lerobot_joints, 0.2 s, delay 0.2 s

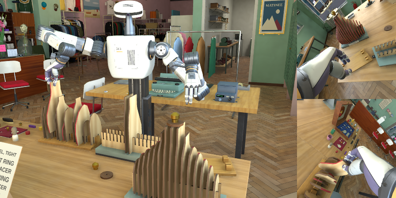R joints 125 54 -126 123 87 -107 152, 430 -338 341, -1 0 -100, -4 -100 0, 1, tips 16 40 124, 22 57 123, 4 56 122, -10 40 67, -22 39 60. L joints 4 43 26 125 44 -100 14, 440 440 293, 0 0 -100, -98 -17 0, 23, tips 15 -28 124, 23 -66 126, 6 -66 125, -10 -40 66, -21 -39 59. Torso joints 768. Base. Camera 1703 600 637, -93 -27 -26, -28 96 -1
{"right_j1.pos": 124.8, "right_j2.pos": 54.4, "right_j3.pos": -126.2, "right_j4.pos": 122.8, "right_j5.pos": 86.6, "right_j6.pos": -107.3, "right_j7.pos": 152.2, "right_grip.pos": 2, "right_thumb_x.pos": 15.9, "right_thumb_y.pos": 39.6, "right_thumb_z.pos": 123.7, "right_index_x.pos": 21.8, "right_index_y.pos": 56.7, "right_index_z.pos": 123.4, "right_middle_x.pos": 4.2, "right_middle_y.pos": 55.6, "right_middle_z.pos": 121.6, "right_ring_x.pos": -9.8, "right_ring_y.pos": 40.2, "right_ring_z.pos": 66.5, "right_little_x.pos": -21.7, "right_little_y.pos": 39.2, "right_little_z.pos": 59.9, "left_j1.pos": 3.8, "left_j2.pos": 42.8, "left_j3.pos": 26.2, "left_j4.pos": 125.2, "left_j5.pos": 43.7, "left_j6.pos": -100.2, "left_j7.pos": 14.4, "left_grip.pos": 24, "left_thumb_x.pos": 14.8, "left_thumb_y.pos": -28.0, "left_thumb_z.pos": 124.5, "left_index_x.pos": 23.4, "left_index_y.pos": -65.6, "left_index_z.pos": 125.7, "left_middle_x.pos": 6.1, "left_middle_y.pos": -65.7, "left_middle_z.pos": 125.1, "left_ring_x.pos": -10.0, "left_ring_y.pos": -40.2, "left_ring_z.pos": 65.9, "left_little_x.pos": -21.3, "left_little_y.pos": -39.3, "left_little_z.pos": 59.1, "t1.pos": 768.1, "forward.pos": 0.0, "left.pos": 0.0, "turn_left.pos": 0.0}

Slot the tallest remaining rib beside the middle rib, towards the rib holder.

{"right_j1.pos": 135.7, "right_j2.pos": 53.6, "right_j3.pos": -124.5, "right_j4.pos": 120.2, "right_j5.pos": 95.0, "right_j6.pos": -113.5, "right_j7.pos": 146.2, "right_grip.pos": 0, "right_thumb_x.pos": 16.7, "right_thumb_y.pos": 49.9, "right_thumb_z.pos": 119.9, "right_index_x.pos": 21.3, "right_index_y.pos": 51.6, "right_index_z.pos": 121.4, "right_middle_x.pos": 4.5, "right_middle_y.pos": 51.0, "right_middle_z.pos": 119.1, "right_ring_x.pos": -9.8, "right_ring_y.pos": 40.2, "right_ring_z.pos": 66.6, "right_little_x.pos": -21.3, "right_little_y.pos": 39.5, "right_little_z.pos": 59.2, "left_j1.pos": 3.9, "left_j2.pos": 42.9, "left_j3.pos": 26.3, "left_j4.pos": 125.2, "left_j5.pos": 43.8, "left_j6.pos": -100.4, "left_j7.pos": 14.5, "left_grip.pos": 24, "left_thumb_x.pos": 14.8, "left_thumb_y.pos": -27.0, "left_thumb_z.pos": 124.6, "left_index_x.pos": 22.7, "left_index_y.pos": -65.7, "left_index_z.pos": 125.7, "left_middle_x.pos": 6.1, "left_middle_y.pos": -65.8, "left_middle_z.pos": 125.0, "left_ring_x.pos": -10.5, "left_ring_y.pos": -39.8, "left_ring_z.pos": 66.7, "left_little_x.pos": -21.1, "left_little_y.pos": -39.3, "left_little_z.pos": 59.0, "t1.pos": 766.9, "forward.pos": 0.0, "left.pos": 0.0, "turn_left.pos": 0.0}
